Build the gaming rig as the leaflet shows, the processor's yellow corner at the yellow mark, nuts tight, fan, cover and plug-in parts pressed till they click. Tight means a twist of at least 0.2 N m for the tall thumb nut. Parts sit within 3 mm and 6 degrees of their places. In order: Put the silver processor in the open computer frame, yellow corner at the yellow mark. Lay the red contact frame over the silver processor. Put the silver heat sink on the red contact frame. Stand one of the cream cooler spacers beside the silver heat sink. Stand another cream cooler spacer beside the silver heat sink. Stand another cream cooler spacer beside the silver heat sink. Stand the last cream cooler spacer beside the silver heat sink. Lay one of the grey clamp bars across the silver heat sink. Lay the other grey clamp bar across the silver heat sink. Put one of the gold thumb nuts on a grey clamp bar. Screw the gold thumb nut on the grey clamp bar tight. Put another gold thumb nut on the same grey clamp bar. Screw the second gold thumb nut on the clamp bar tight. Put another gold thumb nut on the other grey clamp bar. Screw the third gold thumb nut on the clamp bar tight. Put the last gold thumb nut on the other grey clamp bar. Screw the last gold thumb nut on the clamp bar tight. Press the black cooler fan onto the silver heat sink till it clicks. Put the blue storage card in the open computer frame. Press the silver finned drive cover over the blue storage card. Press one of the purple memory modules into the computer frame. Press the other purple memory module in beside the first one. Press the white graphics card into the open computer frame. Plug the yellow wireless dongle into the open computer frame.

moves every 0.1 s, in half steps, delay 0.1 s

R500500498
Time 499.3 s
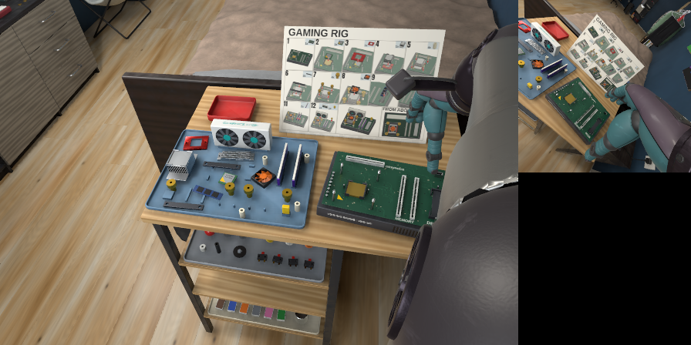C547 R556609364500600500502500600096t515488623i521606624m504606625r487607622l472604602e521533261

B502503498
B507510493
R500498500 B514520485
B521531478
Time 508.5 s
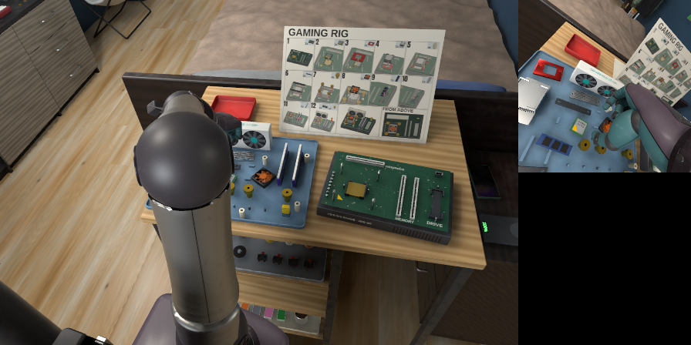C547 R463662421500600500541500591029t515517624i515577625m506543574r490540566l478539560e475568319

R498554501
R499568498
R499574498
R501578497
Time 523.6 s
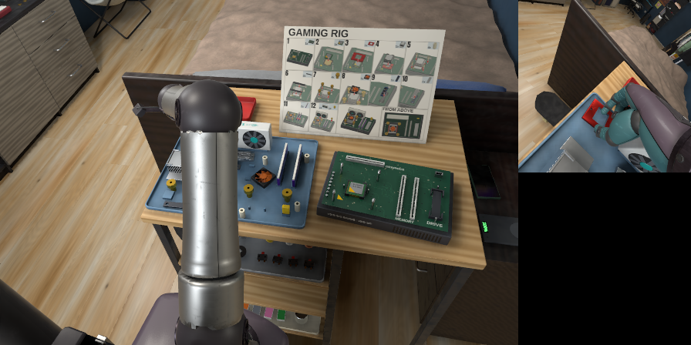C547 R433684461500600500495500600014t515527625i515568626m506543575r490540566l479539560e473589364

Rt500465498i501533497
Rt500474497i501522496
hold
hold
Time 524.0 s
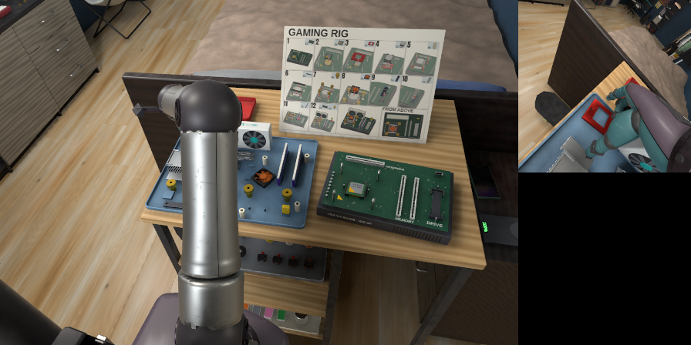C547 R433684461500600500495500600069t515490624i515604624m506543575r490540566l479539560e473589364

hold
R505498497500506500500t500509501i500495501
R507500496500512500500t500516500i500489501
R512506493500520500500t500517496i500487501
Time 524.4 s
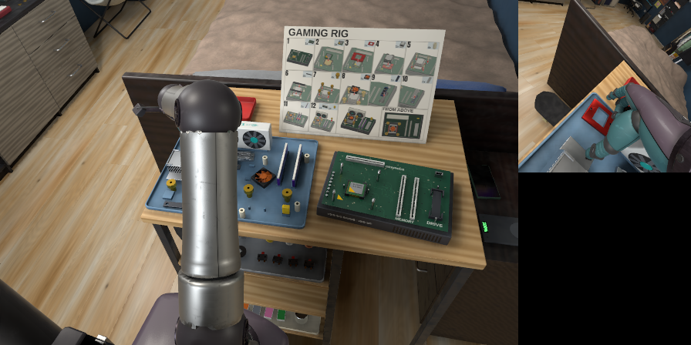C547 R433684461500600500496500600064t515493624i515602625m506543575r490540566l479539560e473589364

R514516492500524500500t500514490i500487494
R510530494500518500500t501512484i500487487
R507538496t501511487i501488483
R503532498t501513492i501490488
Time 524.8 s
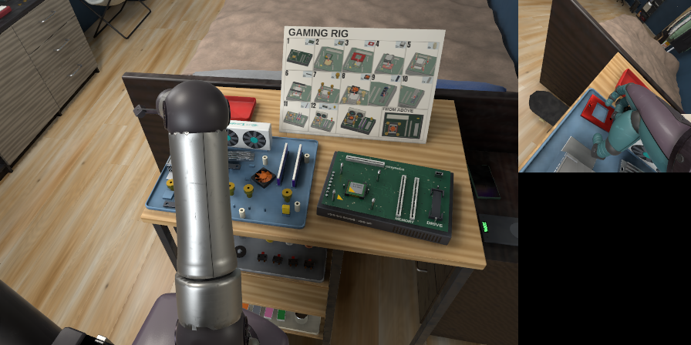C547 R435687460500600500508500600034t516513611i515582616m506543575r490540566l479539560e469588363

Rt501510497i501490495
Rt501512499i501490499
Rt501507500i502489500
Rt500505500i500495500
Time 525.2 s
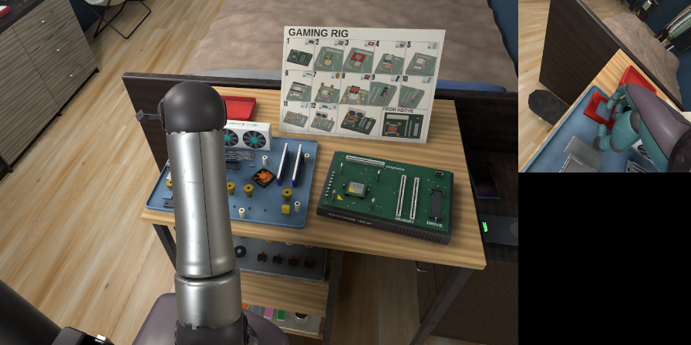C547 R435690460500600500508500600014t517527606i517569608m506543575r490540566l479539560e467590365

Ri500496500
Rt499496499i500497499m500500499l500500499
Rt500505497i502488495m500500497r500500497l500500498
Rt500500499i500498499m500501500r499500500l500500499
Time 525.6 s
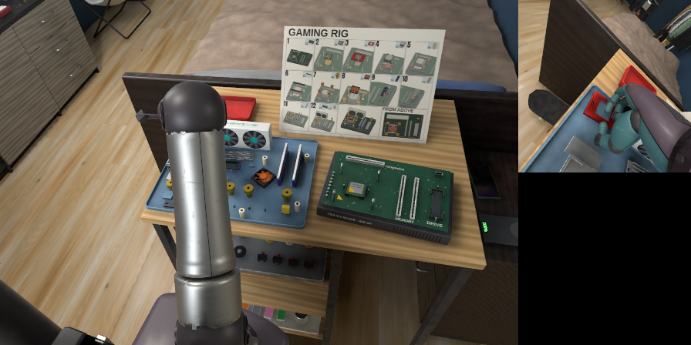C547 R435690460500600500508500600010t517528606i518563607m506543574r490540566l479539559e467590365

R501502497t501509497i501493497m500500498r500500498l500500499
R501512497t501499502i499506503m500500502r500500501l500500501
R501520497r500500501
R501522497e500510512
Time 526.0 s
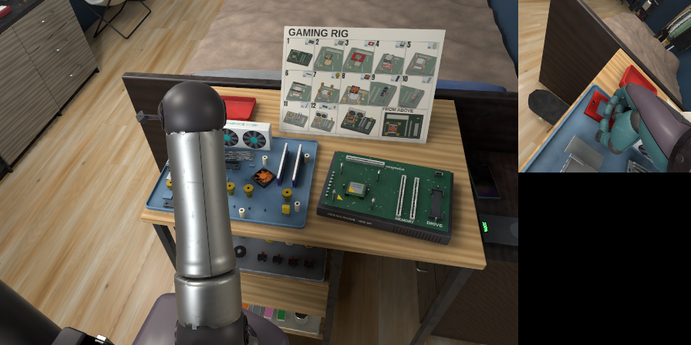C547 R435691460500600500508500600003t518533605i518560606m507543573r490540565l478539559e467590365

R501514497
R501506497
hold
hold
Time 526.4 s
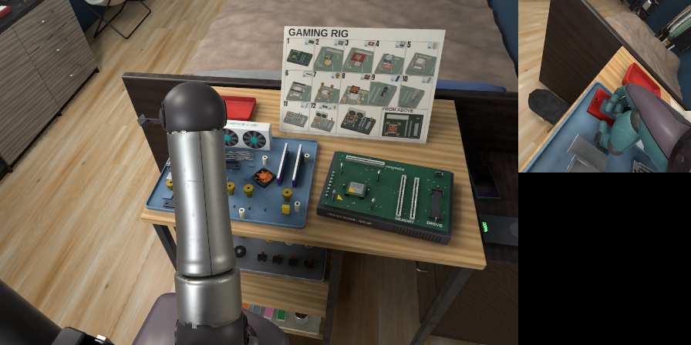C547 R435694460500600500508500600007t518531607i518563608m506543575r490540566l478539559e467591366

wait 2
Rt499505500i500495500
hold
Ri501495500
Rt500497500i500495500
Ri500499500
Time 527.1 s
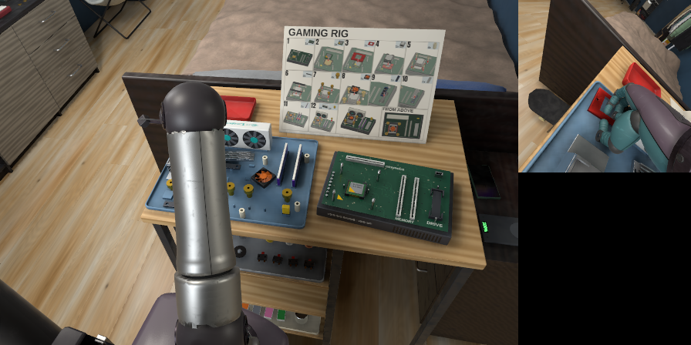C547 R435694460500600500508500600002t517535607i518559608m506543575r490540566l478539559e467591366

Rt501501498i501498498m500500499r500500499
Rt501506497i501496497m500500497r500500497l501500498
Rt501509496i501493496
Rm500500497r500500497l501501497
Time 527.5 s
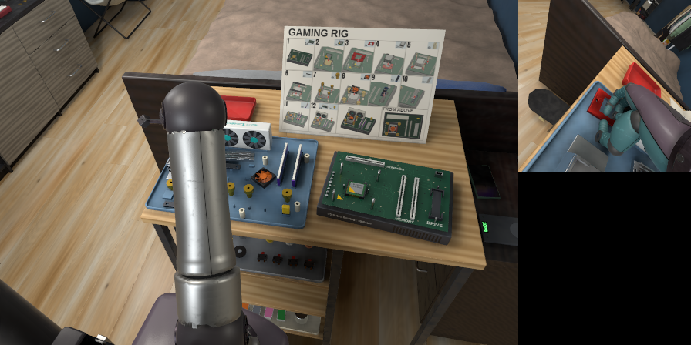C547 R435694460500600500508500600001t518534606i519557607m507543573r490540565l478539559e467591366

R502494499i501493497m500500497r500500497
R502488499m500500497l501500498
R502482499m500500497r500500497l500500498
R501480497m500500497l500500498
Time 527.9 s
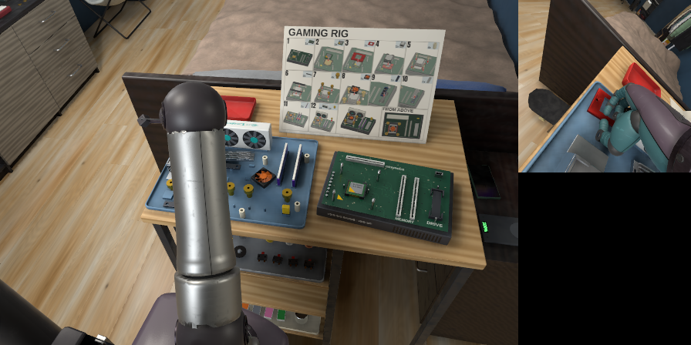C547 R435694460500600500508500600001t518535606i519557608m507544569r490540561l479540556e467591366

R501484497
R501490497m500500497r500501497l500501498
hold
hold
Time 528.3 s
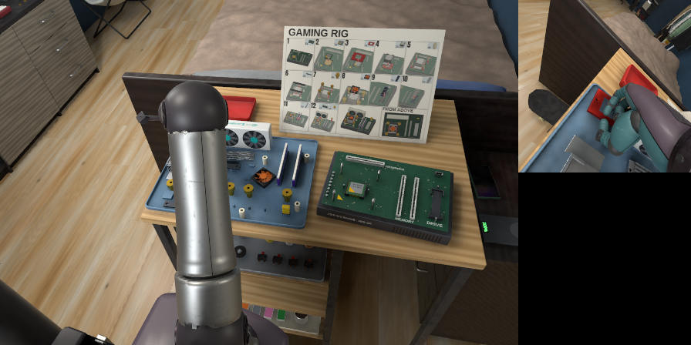C547 R435691460500600500508500600001t518535606i518557608m507544566r490540559l478540554e468590365

R501478497i502492496m500501498r500501499l500501498
R501454497
R504416495
R511390491m500501499r499501499
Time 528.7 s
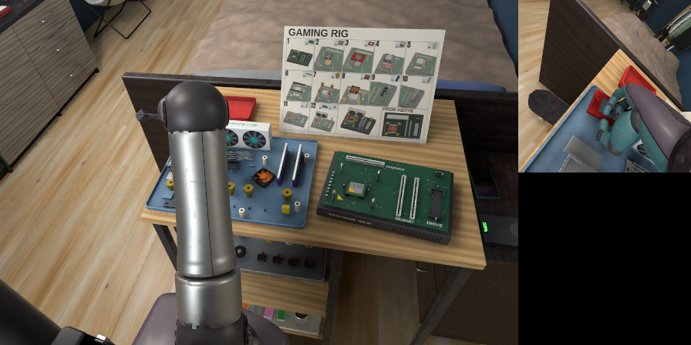C547 R435689460500600500508500600001t518535606i519556608m507544564r490542557l478542551e468589364

R537376475500502500500
R566378458501504502500
R598394438501506502500
R617414426503508501500
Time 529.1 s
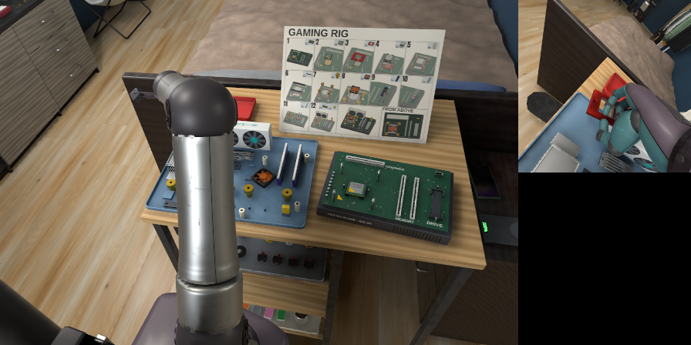C547 R440670457500600500509500600001t517535606i520556608m507545563r490542556l478542551e473582355

R627436420503508501500
R631450415501508502500
R637462414501508502500e524468394
R638472411501508502500e515474397
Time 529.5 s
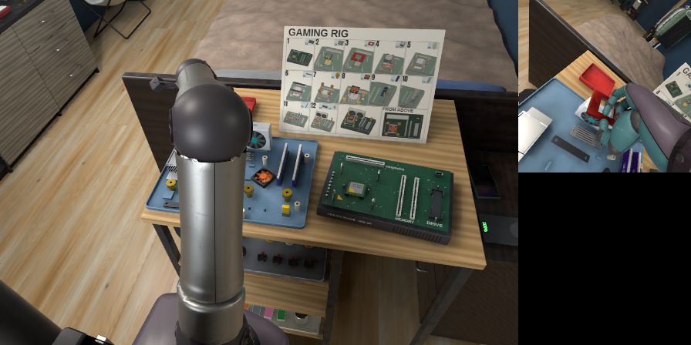C547 R460657445499600502514498599001t517535606i520556608m507545563r489542556l478542551e479573336

R639482413501510502500
R641488412501510502500
R641496412500510500500
R641502412502508499500
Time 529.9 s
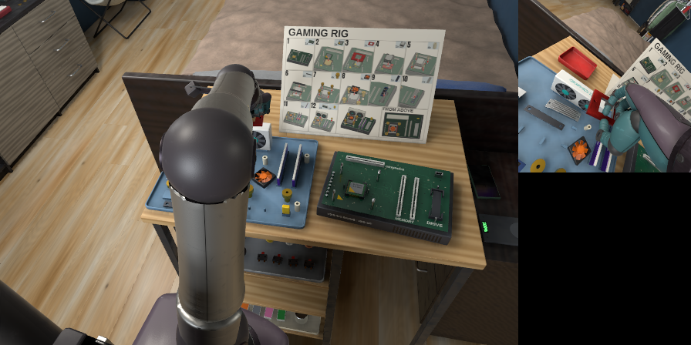C547 R483654431498600503519497598001t517535606i520556608m507545563r489542556l478542551e481569319

R640508410502508499500
R638514411503508501500
R638524411501508502500
R637534414501508502500
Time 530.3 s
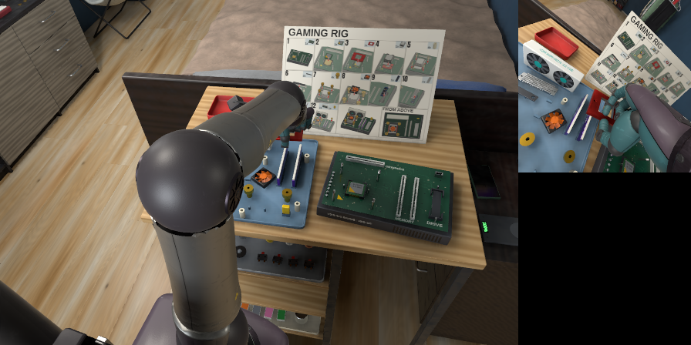C547 R506655416498600504524496597001t517535606i520556608m507545563r489542556l478542551e477568310

R634548416501508502500
R627560420503508501500t501506498i500492495r500501500e565510488
R609576429502508499500e583516487
R589586443502506499500e594522485
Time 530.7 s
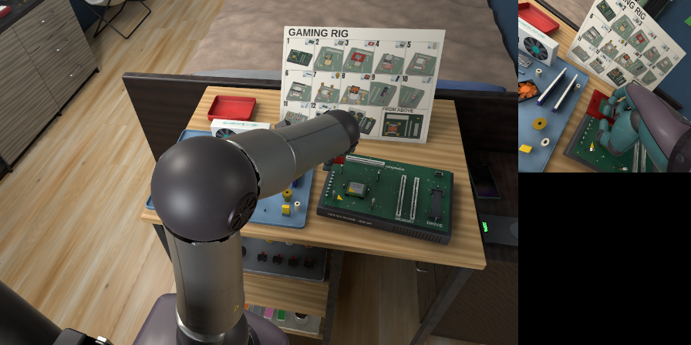C547 R529662402497600505529496596001t517535606i519556608m507545563r489543556l478542551e483568309

R558582460
R533570477500502500500
R513542490
R502520496
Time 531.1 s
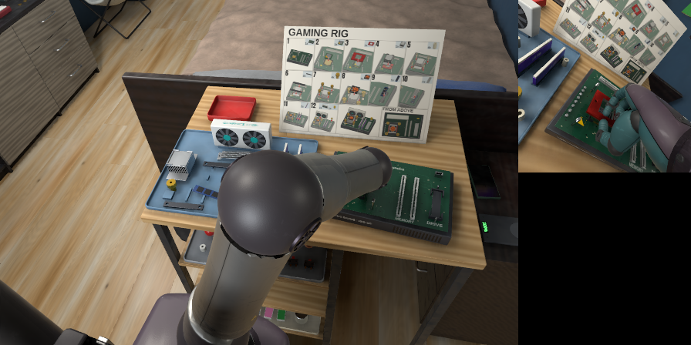C547 R541676395497600506531495595002t518534607i519556608m507545563r490543556l478542551e497572306

hold
hold
hold
hold
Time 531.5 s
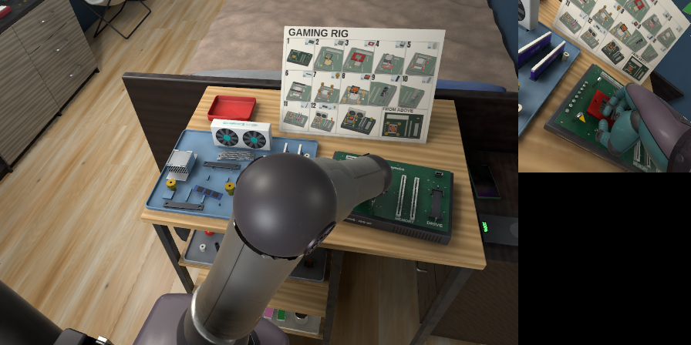C547 R541678394497600506531495595002t518534607i519556608m507545563r490543556l478542551e500573307

hold
hold
R497500499
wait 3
R502502499504500500500
R502504499508502502500
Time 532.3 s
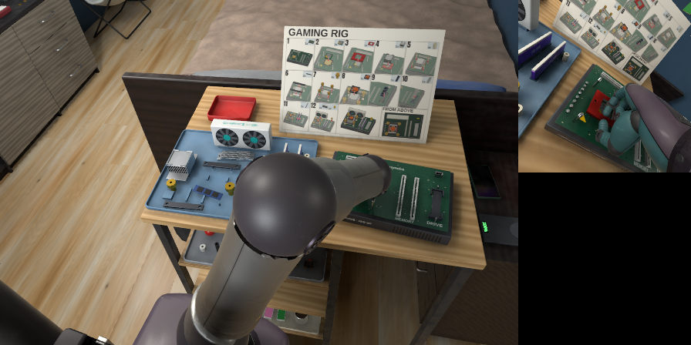C547 R541679394497600506531495595002t518534607i519556608m507545563r490543556l478542551e500573307

R502506499508502502500
R502506499
R500506500
hold
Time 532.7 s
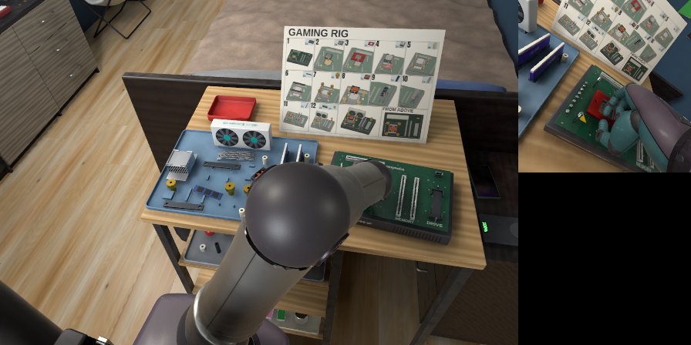C547 R542680395496599510532492594002t518534607i519556608m507545563r490543556l478542551e503574304

R497504499
hold
hold
hold
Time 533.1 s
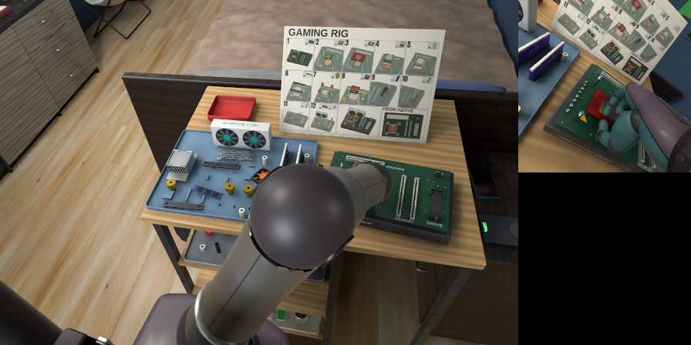C547 R542681395496599510532492594002t518534607i519556608m507545563r490543556l478542551e504575304

Rt501506497i501495496
R499496498t500502499i500498499
R499482498t500499500i500501500
R500466500t500496500i500503500
R500458500t500494502i499506500
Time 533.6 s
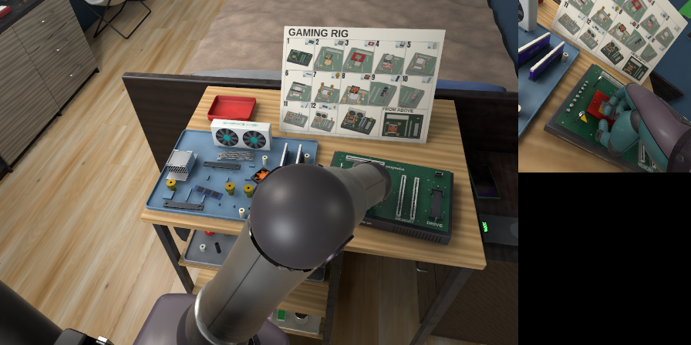C547 R541680395496599510532492594002t518534607i519556608m507545563r490543556l478542551e503574304

R500460500t500495500i499508500m500499505r500498503l501498504
R499472498t500498499m500498507r500497504l500499503
Rt500500499m500498507r500498507l501498506
Rm500500506l500499503
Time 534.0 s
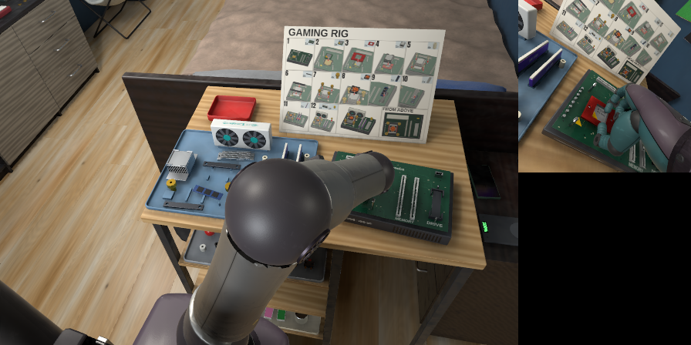C547 R541674395496599510532492594011t518528607i518564608m507544567r490541559l478541553e498572304

Rm500500505r500499503l500500503
Rr500500502l500500502
Rr500500502
Rt500500501i500502502
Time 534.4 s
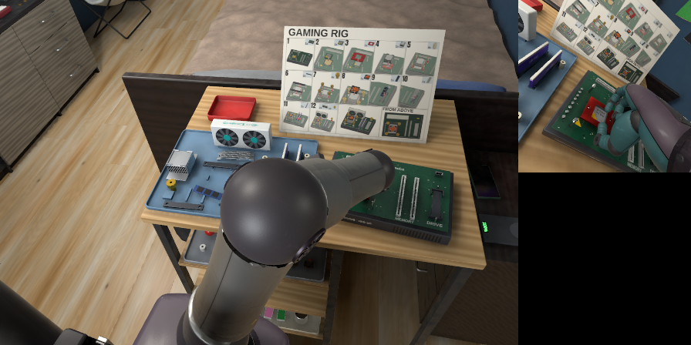C547 R541673395496599510532492594011t518529607i518565608m507543574r490540564l478540558e497572304

Rt500493509i498509511
Rt501479517i497524517
Rt500467515i498532513r500500501l501500501
Rt498468507i500526505
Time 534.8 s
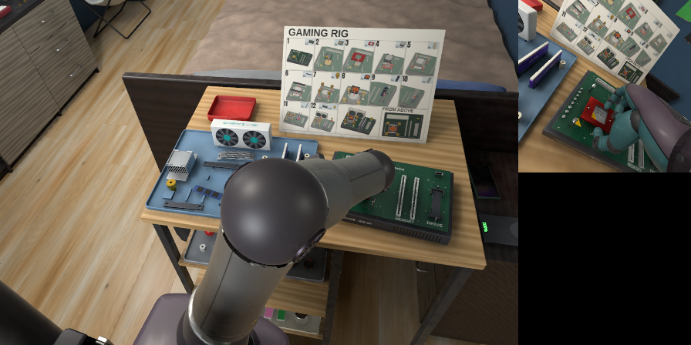C547 R541673395496599510532492594033t518515620i515583623m507543574r490540565l478540558e497572304

Ri501516499
Rt498491498
Ri500503499
hold
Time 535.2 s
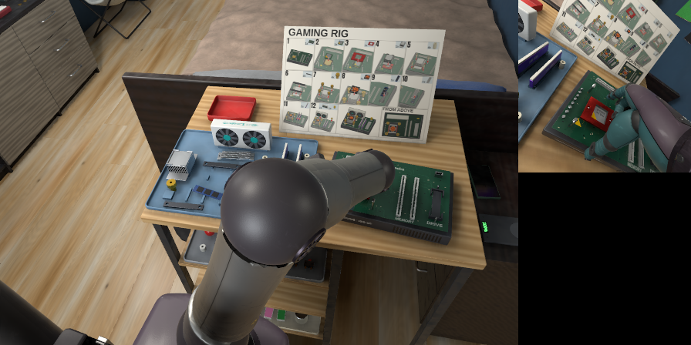C547 R541673395496599510532492594070t516489623i515605624m507543574r490540566l479540559e497572304

Rt499499500
hold
hold
hold
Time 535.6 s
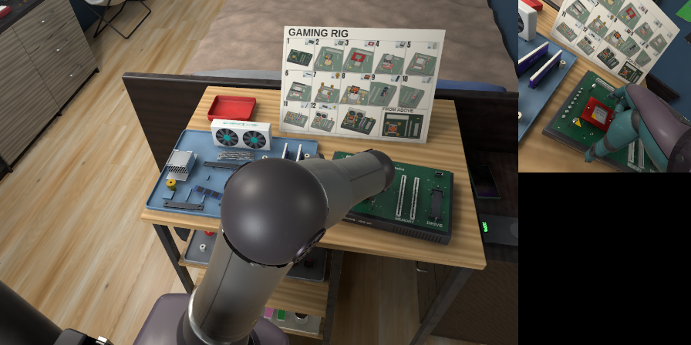C547 R541673395496599510532492594072t515487623i515606624m507543574r490540566l479540559e497572304

R496480500t500512502i500489502
R486464504
R453454515499498498500t500513501i500487501
R416460528t500503501i500496501
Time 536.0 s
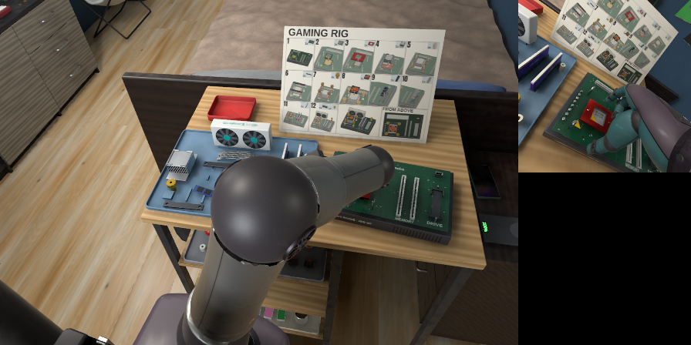C547 R540670395496599510532492594056t515498625i515595626m507543574r490540566l479540559e495571304

R386472539497496499500t501518501i501481501m500500498r500500498l500500499
R374480544497496499500t500501499i500498499m499500500r501500500l500499500
R371486546497496499500i500503499r500500501
R368490545497496499500t499495499i499507499r500500501l500500501
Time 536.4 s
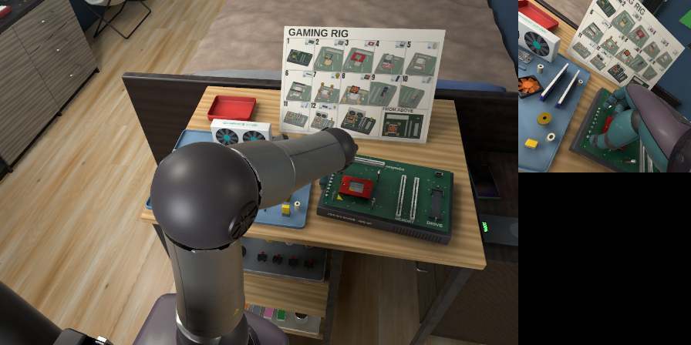C547 R522665402497600508530493595041t515508625i516584626m506543573r490540565l479539559e481568307

R367494546497496499500t500510500i500487499m500500499r500500499l500500499
R367496546497496499500t501527498i502470496m501500497r500500497l501500498
R368498548497496499500t500506500i500496500m501500500r500500499l501500500
R369498547497496499500t500490500i499514501m500500502r500500501l500500501
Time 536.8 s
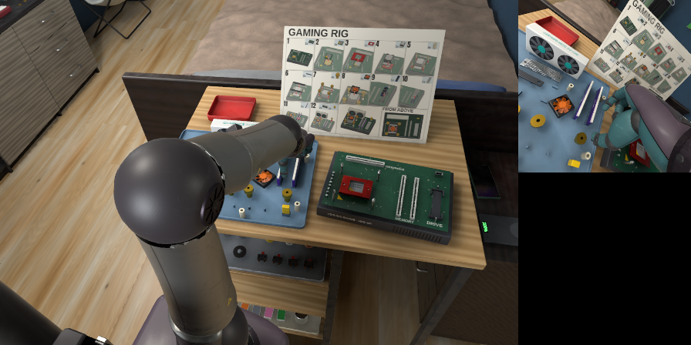C547 R500664410498600506528495596020t515521624i516569624m506543572r490540564l479539558e473567308

R369502547497496499500i499520501
R369504547497496499500
R369506547497496499500
R369506547497496499500
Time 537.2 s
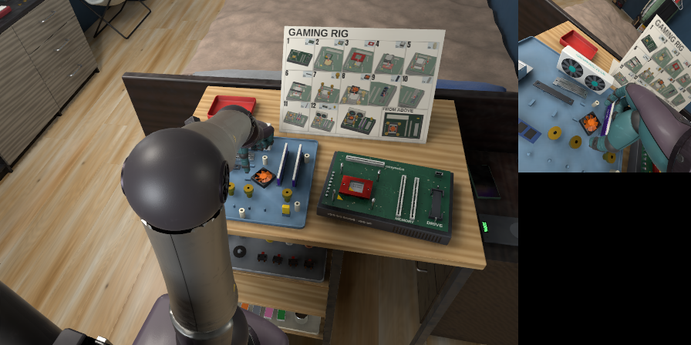C547 R478665417499600504525497597045t515506625i515588625m506543574r490540566l478539559e474568312

R369510547
R369512547497498499500
R368516545497496499500e508522594
R370520544
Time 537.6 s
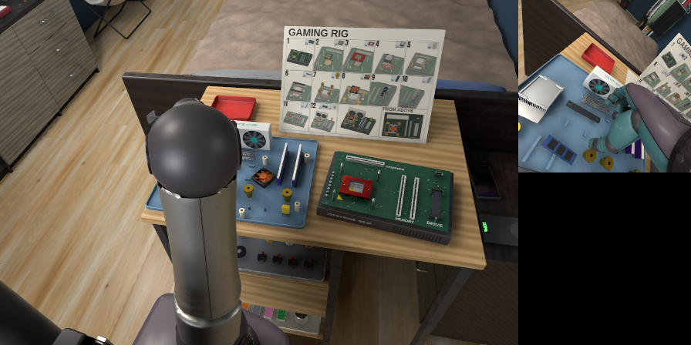C547 R456667426499600502523498597046t515505625i515588625m506543574r490540566l478539559e477569323

R374528544499496498500
R386536539499496498500
R411540531
R439540519
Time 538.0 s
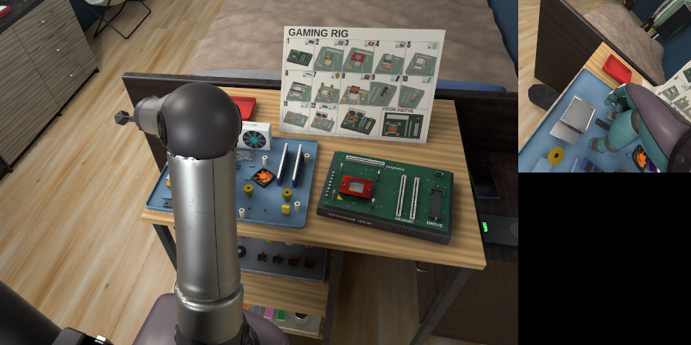C547 R435672433500600500521500598046t515505625i515588625m506543574r490540566l478539559e475574340

R470528509
R487514501
R497502499
hold
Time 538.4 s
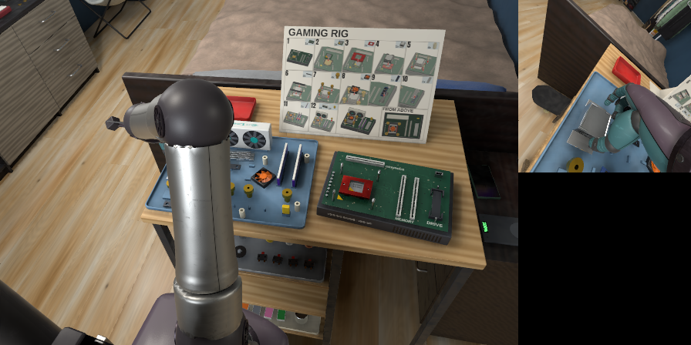C547 R429677435500600500521500598046t515505625i515588625m506543574r490540566l478539559e472578347

hold
hold
hold
R502498496
hold
hold
R503498498
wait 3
R499510498
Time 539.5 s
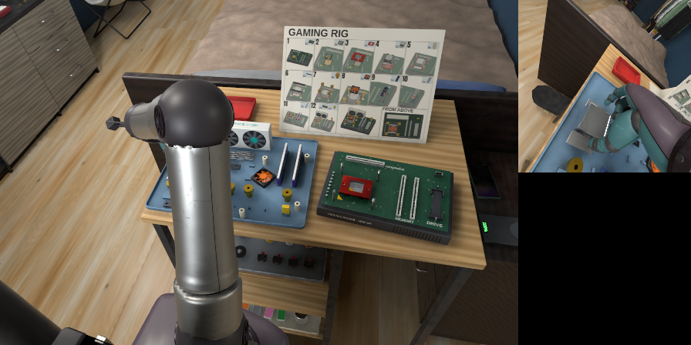C547 R430676435500600500521500598046t515505625i515588625m506543574r490540566l478539559e472577347

R498522497
R498532497
R498530497
hold
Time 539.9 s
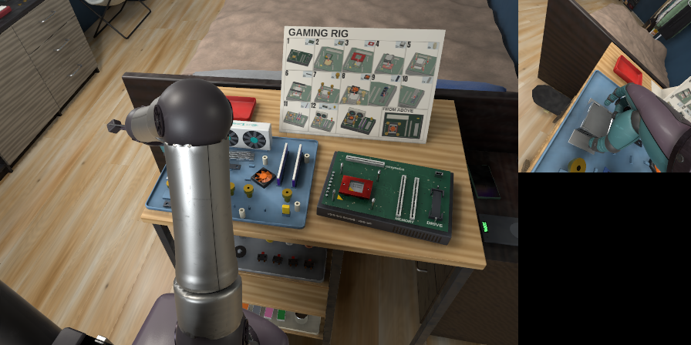C547 R429679435500600500521500598046t515505625i515588625m506543574r490540566l478539559e471578349

hold
hold
hold
Rt500503499i500494500
hold
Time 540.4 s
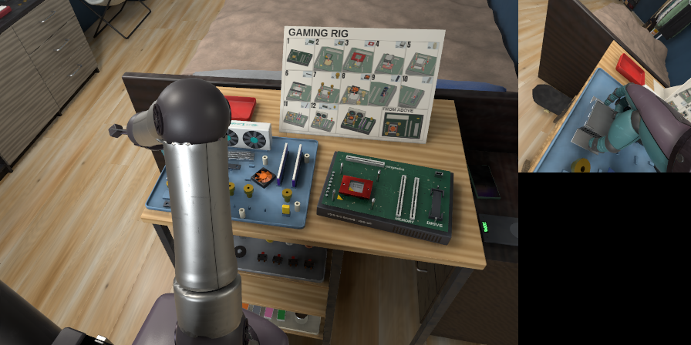C547 R429682435500600500521500598046t515505625i515588625m506543574r490540566l478539559e471579350

Rt500503500i500494500
Rt500505500i500495500
Rt500505500i500499500
R501500497
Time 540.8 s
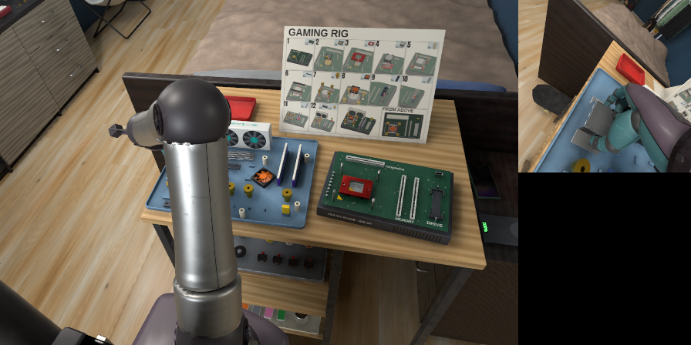C547 R429682435500600500521500598039t515509624i515583625m506543574r490540566l478539559e471579350

Rt500499500
Rt501509499i501488499m500500499r500500499l501500499
Rt501520498i502477497m500500497r500500497l501500497
Rt502529495i503470494
R501496497m500500497r500500497l501500497
R501490497t502530494i503470493m500500497r500500497l501500497
